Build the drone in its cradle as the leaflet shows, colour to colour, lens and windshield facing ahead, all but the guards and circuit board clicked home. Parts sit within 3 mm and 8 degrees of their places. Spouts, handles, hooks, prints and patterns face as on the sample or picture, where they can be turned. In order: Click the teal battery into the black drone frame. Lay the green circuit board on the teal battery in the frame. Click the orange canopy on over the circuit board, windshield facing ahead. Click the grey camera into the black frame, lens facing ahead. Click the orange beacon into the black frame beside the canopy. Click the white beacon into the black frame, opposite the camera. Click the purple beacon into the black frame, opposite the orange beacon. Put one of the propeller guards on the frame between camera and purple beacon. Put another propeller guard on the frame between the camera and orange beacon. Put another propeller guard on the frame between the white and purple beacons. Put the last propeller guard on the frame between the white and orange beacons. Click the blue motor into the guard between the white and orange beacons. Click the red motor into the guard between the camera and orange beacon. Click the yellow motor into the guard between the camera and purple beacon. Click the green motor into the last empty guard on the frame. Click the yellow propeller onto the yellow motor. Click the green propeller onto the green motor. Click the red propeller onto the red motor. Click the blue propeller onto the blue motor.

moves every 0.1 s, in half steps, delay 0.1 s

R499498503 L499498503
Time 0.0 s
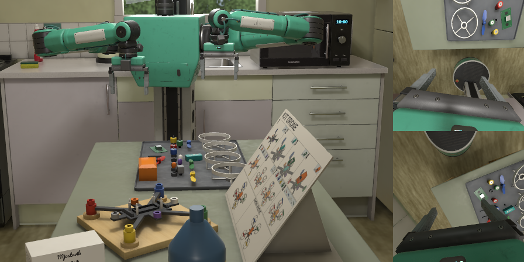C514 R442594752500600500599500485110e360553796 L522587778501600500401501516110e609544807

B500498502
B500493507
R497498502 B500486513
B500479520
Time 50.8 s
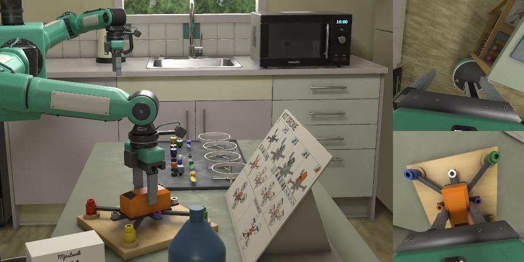C514 R470623568501600500557500418051e377557572 L422587821500600500525501403110e361544890

R497498502500500500509
R497496502
hold
R497494499
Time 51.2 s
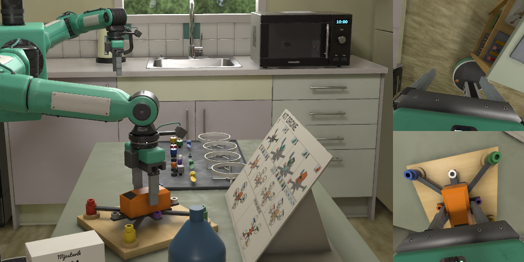C514 R470624568500600500557500418060e377557572 L422587821499600501525501403110e361544890

R497486499
R498478501
R499468503
R499460506500502500477
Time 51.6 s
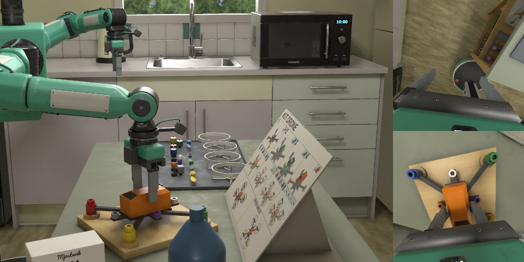C514 R470621568500600500557500418060e376557572 L422586821500600501525501403110e361544890

R502448525500504500500
R508444550500508500500
R513464577500510500500
R517488598500512500500
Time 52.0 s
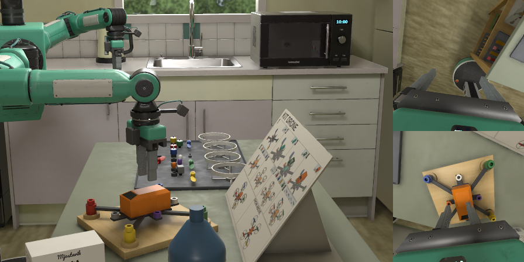C514 R471612573500600500554500416037e377556572 L422586821500600501525501403110e361544890

R519502609500512500500
R518504607500512500500
R518502607500512500500
R519500609500512500500
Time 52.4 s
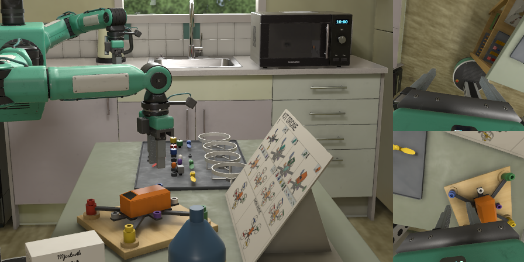C514 R475611598500600499546499411037e384556573 L422587821499600501525501403110e361544890

R518500607500512500500
R518502607502512499500
R518508607502514499500
R517514605500514500500
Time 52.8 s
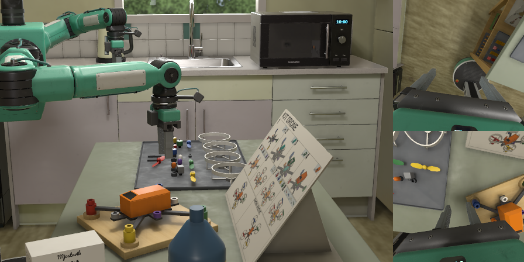C514 R480612621501600500537499407037e396557575 L422587821500600501525501403110e361544890

R518522602500512500500e577504527
R518528602500512500500e576504530
R517534601500512500500e576508534
R516540596500512500500e578512540
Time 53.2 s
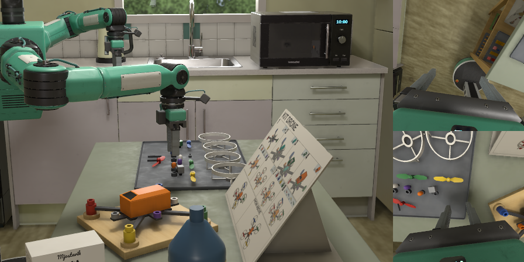C514 R484617644500600499528499404037e412558581 L422587821500600501525501403110e361543890

R515538583502510499500
R512534568502508499500
R507526548500506500500
R503516531500504500500
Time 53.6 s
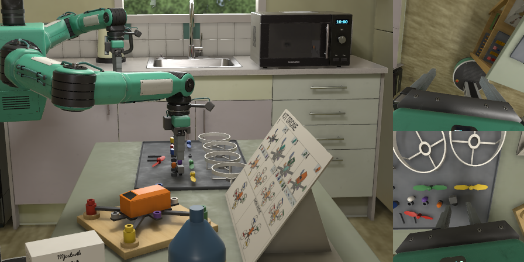C514 R487626660500600499521499402037e426561589 L422587821500600501525501403110e361544890

R500506514
hold
hold
hold
hold
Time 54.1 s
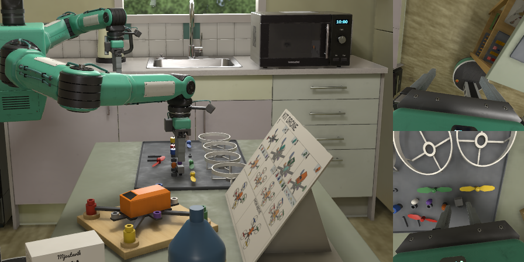C514 R487627663500600499520500402037e429562591 L422587821500600501525501403110e361544890

hold
R499500498
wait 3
R499508498
R497520499
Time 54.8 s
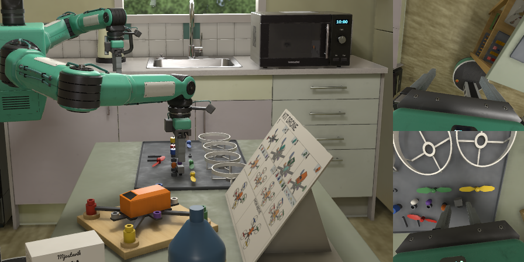C514 R487628663500600499520500402037e429562591 L422587821500600501525501403110e361544890

R497532499
R498536501
R498528501
R497518499
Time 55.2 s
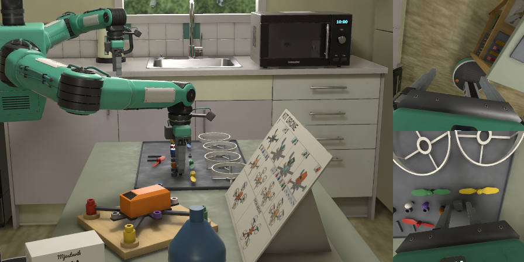C514 R487634663500600499520500402037e429564592 L422587821500600501525501403110e361544890

R497508499
hold
R500498500
R500498500502500499472
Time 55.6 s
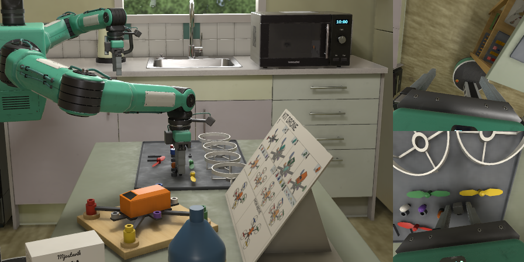C514 R487637663500600499520500402037e429565592 L422587821500600501525501403110e361544890

hold
hold
hold
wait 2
R497484499
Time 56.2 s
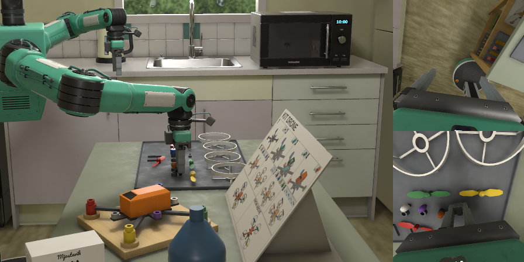C514 R487637663500600500520500402020e429565592 L422587821500600501525501403110e361544890

R497468499
R498452501
R498442497
R494430483500498500500
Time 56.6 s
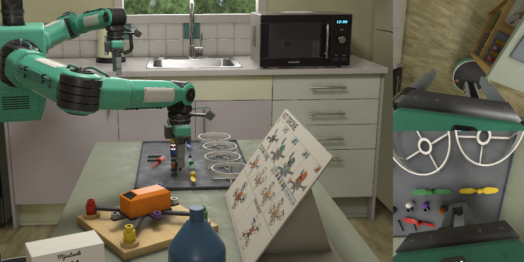C514 R487631663500600500520500402020e428563591 L422587821500600501525501403110e361544890

R485426462500494500500e469476477
R476436437500490500500e451476467
R471452417500488500500
R467464407498488501500
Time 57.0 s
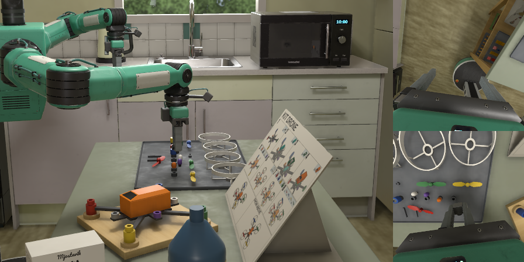C514 R485616655501600500524500403020e421559586 L422587821500600501525501403110e361544890

R467470403498490501500
R465478401500490500500
R465482401500488500500
R465486401500488500500
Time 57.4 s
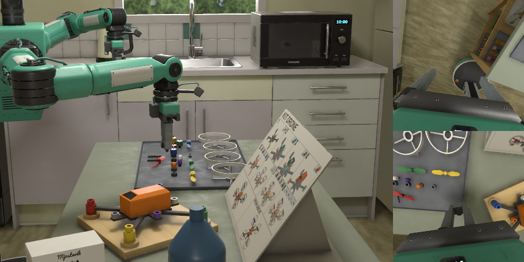C514 R478610634501600500532500405020e403557577 L422587821500600501525501403110e361544890

R467490400498490501500
R467492400498490501500
R465494401500488500500
R464496399500490500500e435504491
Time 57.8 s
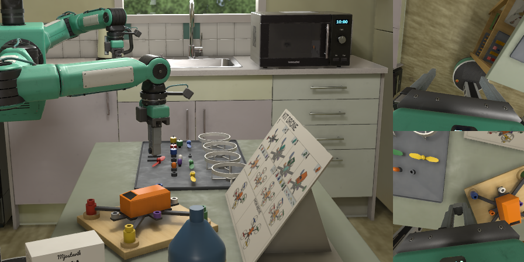C514 R471608612500600500540500408020e386557573 L422587821500600501525501403110e361544890

R464498399500490500500e441506493
R465496401500488500500e447504496
R465494401499488498500e451500498
R465494401497490499500e458500501
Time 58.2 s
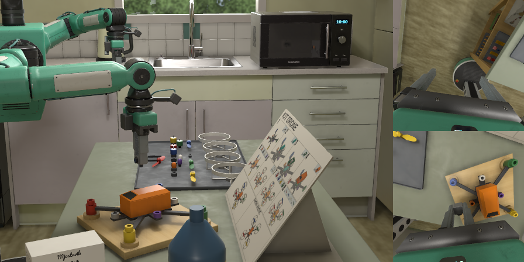C514 R464608590500600501548501412020e373557572 L422586821500600501525501403110e361544890

R465492401498490501500e465500501
R465496401500488500500e469500500
R466504406500488500500e475500502
R473524427498492501500e483500499
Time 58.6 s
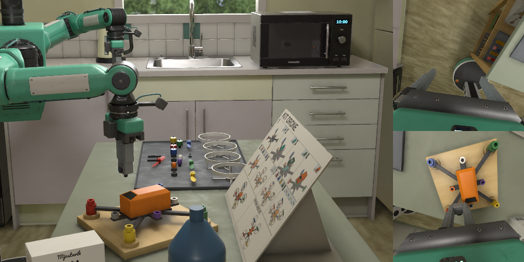C514 R458607571500600500554500416020e364557572 L422587821500600501525501403110e361544890

R481542451497494499500e490500499
R489546476e494500499
R496540493e499500498
R498530501e506500498
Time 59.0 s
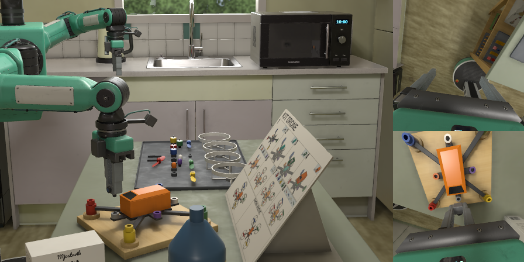C514 R453614556500600500559500419020e361557572 L422586821500600501525501403110e361544890

R499522503e506500498
Re504500500
hold
R497498502
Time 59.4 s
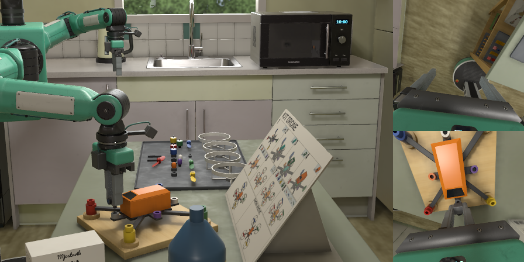C514 R453621556500600500559500419020e361557572 L422587821499600501525501403110e361544890

hold
hold
R498504501
R498510501
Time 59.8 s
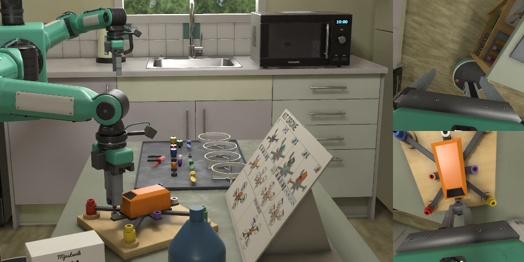C514 R453621556500600500559500419020e361557572 L422587821500600501525501403110e361544890

hold
hold
hold
hold
hold
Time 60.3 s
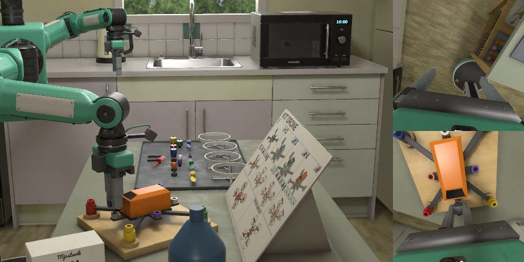C514 R453622556500600500559500419020e362557572 L422587821500600501525501403110e361544890

hold
R498496504
hold
R498498501
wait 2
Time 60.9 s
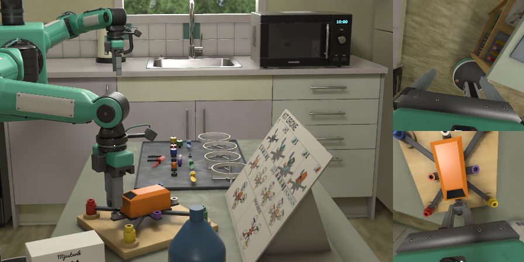C514 R453622556500600500559500419020e361557572 L422587821500600501525501403110e361544890

hold
R498500501
R498508501
R498518501
R497524502
R498526501
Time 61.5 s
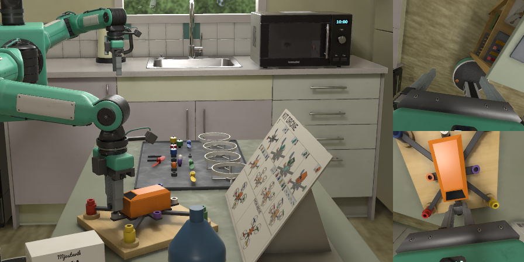C514 R453624556500600500559500419020e362557572 L422586821500600501525501403110e361544890

R498518501
hold
hold
hold
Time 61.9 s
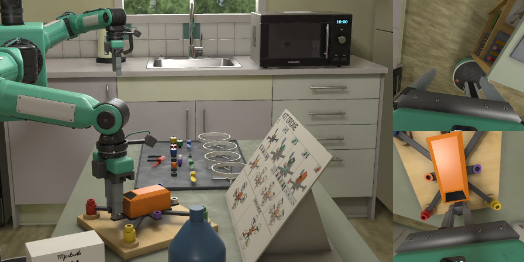C514 R453626556501600499559499419020e362557572 L422587821500600500525501403110e361544890

R498508501
R498500501501500502510
R498498501
hold
hold
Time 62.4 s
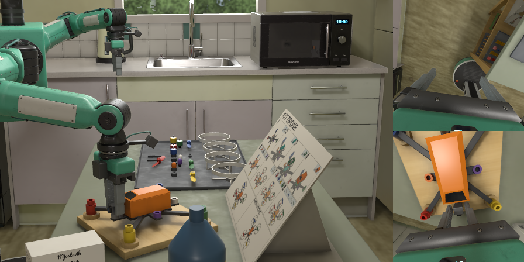C514 R454626556499600500559500419030e363557572 L422587821499600501525501403110e361544890

R496492500
R498484501e494506499
R498472501e496508500
R498460501
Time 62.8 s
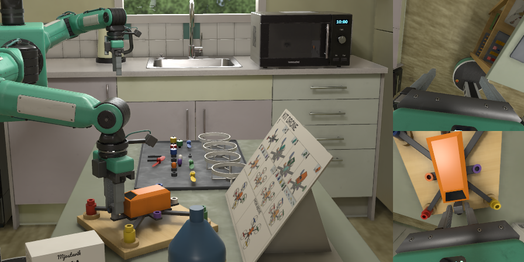C514 R453625556500600500559500419030e362557572 L422586821500600501525501403110e361544890

R499448506
R504440526502494499500
R511442550502488499500
R519464578500484500500e515502498
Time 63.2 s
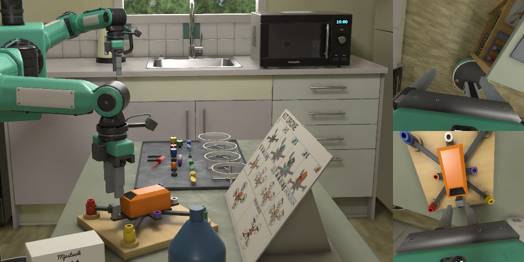C514 R454615558500600500560500420030e361557572 L422586821500600501525501403110e361544890

R523486596498482501500e522504498
R524500605500480500500e529502498
R523504606500480500500e535500499
R524502608500480500500e542500499
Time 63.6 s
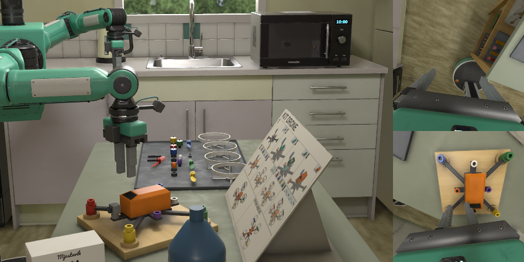C514 R458610575500600499569500428030e365557572 L422587821499600501525501403110e361544890

R524502605502480499500e548500500
R524502605502480499500e555500501
R524500605503482501500e562500504
R525498607501482502500e568500506
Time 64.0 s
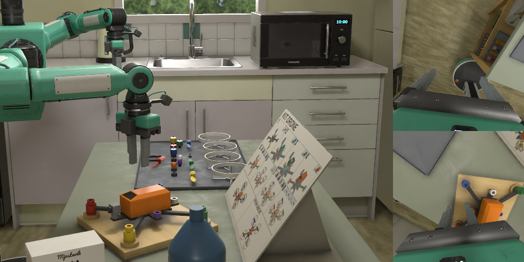C514 R464611600500600500580499440030e375557572 L422587821500600501525501403110e361544890

R525500607500480500500
R524504605502480499500
R524506605502480499500
R523512604500480500500
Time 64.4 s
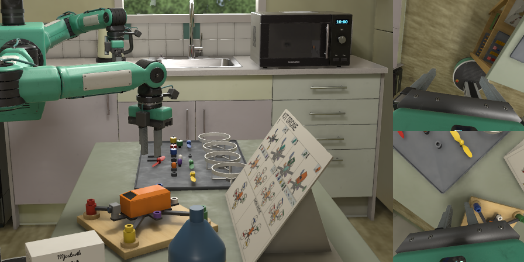C514 R470612623500600500588500452030e390557574 L422587821499600501525501403110e361544890

R525518603500482500500
R525524603502482499500
R522528602502480499500
R520534599500480500500e590506545
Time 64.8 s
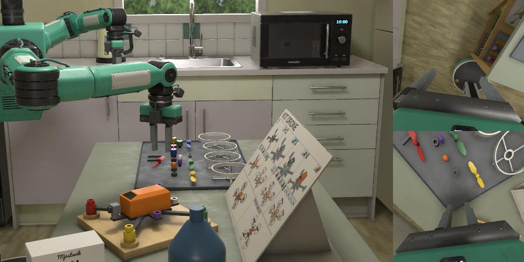C514 R475615643500600500593500464030e409558580 L422587821500600501525501403110e361544890

R521536593500482500500
R520534584502484499500
R515530571502486499500
R511520550502490499500
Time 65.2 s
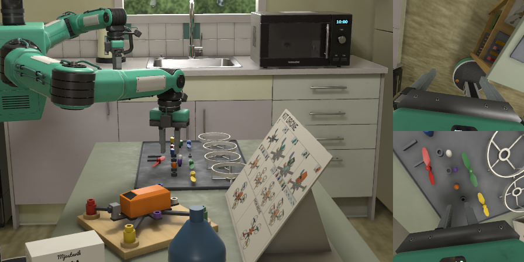C514 R480624666500600500598500479030e427560590 L422587821500600501525501403110e361544890

R506514532500494500500
R502506515
hold
hold
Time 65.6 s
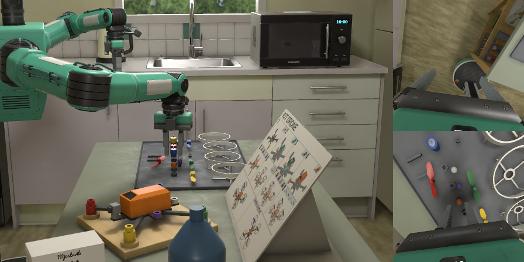C514 R482628674499600500599501484030e434562595 L422587821500600501525501403110e361544890

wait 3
R499500498
hold
hold
R497498499
hold
R497502499
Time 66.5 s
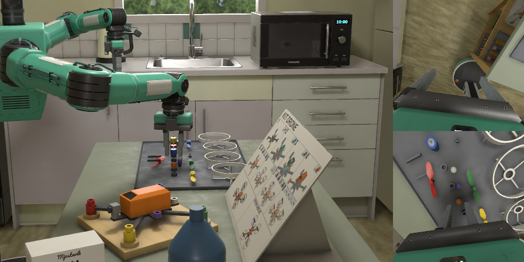C514 R482628674500600500599500484030e433562595 L422587821500600501525501403110e361544890

R499514498
R499526498
R497534499499498498500
R497532499
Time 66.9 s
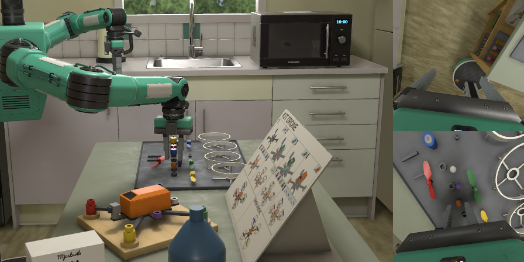C514 R482632674500600500599500484030e433563595 L422587821500600501525501403110e361544890

R498522501
R498512501
hold
R499500498
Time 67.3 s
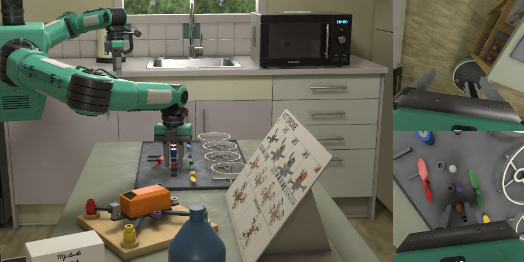C514 R482636674500600500599500485030e434565595 L422587821500600501525501403110e361544890

R499498498500500500470
hold
R498498501
hold
hold
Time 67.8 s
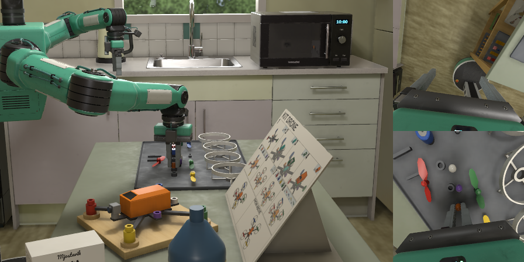C514 R482637674500600500599500485013e434565595 L422587821500600501525501403110e361544890

hold
R497484499
R497470499e499488498
R498456501e501478497
R499446498e497482495
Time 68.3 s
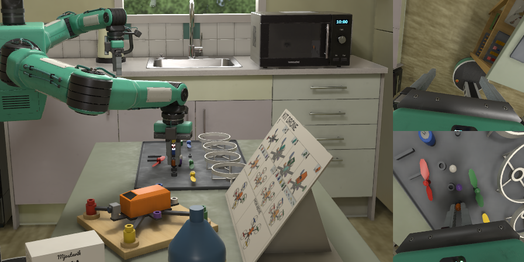C514 R482634674500600500599500485013e434564595 L422587821500600501525501403110e361543890

R496432483500498500500e486482485
R491424463501496502500
R484434437501492502500
R480448416500492500500
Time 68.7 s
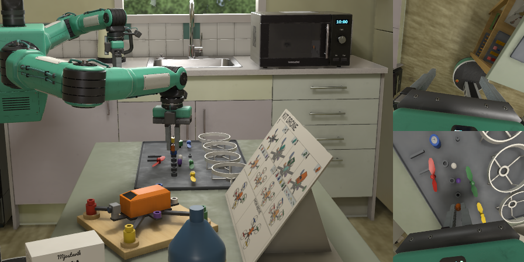C514 R481620670500600500599500486013e430559592 L422587821499600501525501403110e361545890

R478464405500492500500
R478470402500492500500
R477476401498490501500e423492464
R477484401498490501500
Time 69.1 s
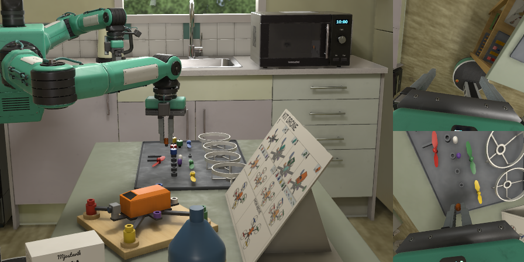C514 R477611651500600501600500493013e413558582 L422587821500600501525501403110e361544890

R476490399500492500500
R476494399500492500500
R476494399500492500500
R476496399497492499500
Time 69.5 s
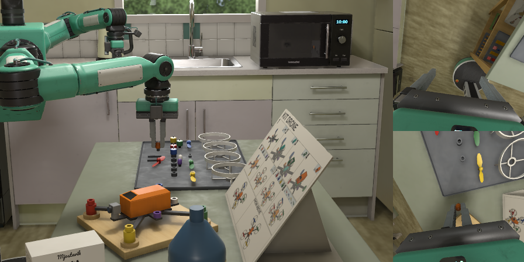C514 R473609629500600501600500500013e396557575 L422587821500600501525501403110e361544890

R476496399497492499500
R477494401500490500500
R476492399500490500500
R476492399500492500500e452502495
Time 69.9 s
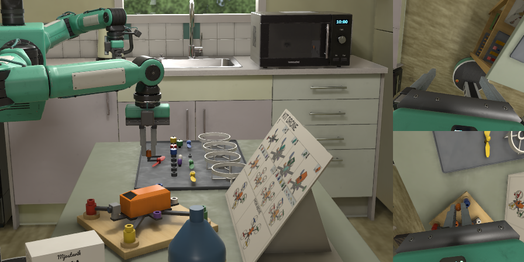C514 R468608607500600501600500506013e381557572 L422587821500600501525501403110e361544890

R476496399500492500500e457504496
R478504405499492498500e465504496
R482524426497494499500e475500497
R488544451498496501500e487500499
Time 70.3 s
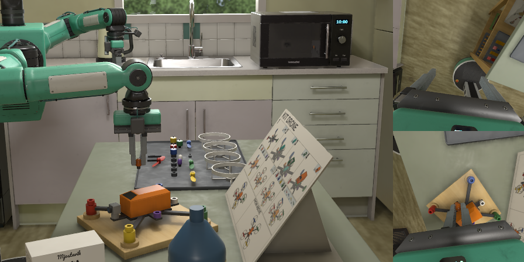C514 R464608587500600501599500512013e371558572 L422587821500600501525501403110e361544890

R492548477e494498499
R496540493
R498528501499498498500
R497522502
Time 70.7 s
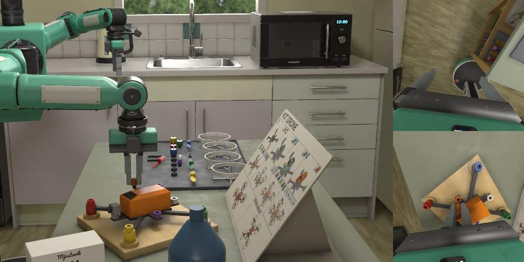C514 R462618578500600500599500515013e369557572 L422586821500600501525501403110e361544890

R497510502
hold
hold
hold
hold
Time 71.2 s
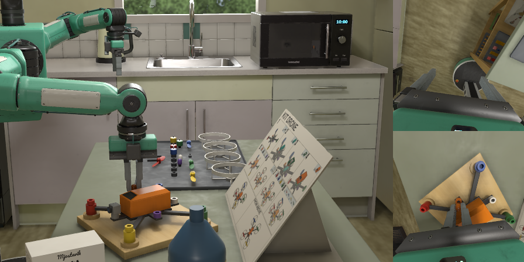C514 R462621578500600500599500515013e369557572 L422587821500600501525501403110e361544890

R499498503
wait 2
R498496501
hold
R498498501
R497504502
R497512502
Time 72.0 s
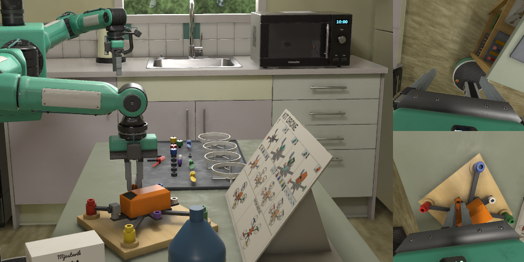C514 R462621578500600500599500515013e369557572 L422587821500600501525501403110e361544890

R498518501
R498522501
R497524499
R497524499
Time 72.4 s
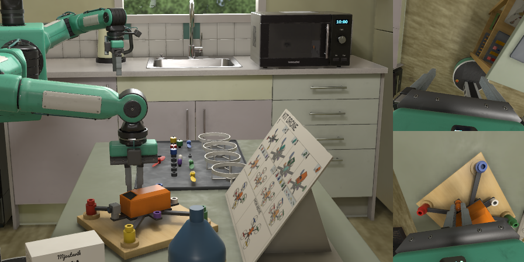C514 R462625578500600500599500515013e370557572 L422587821500600501525501403110e361544890

R498518501
hold
hold
R498508501e502508499
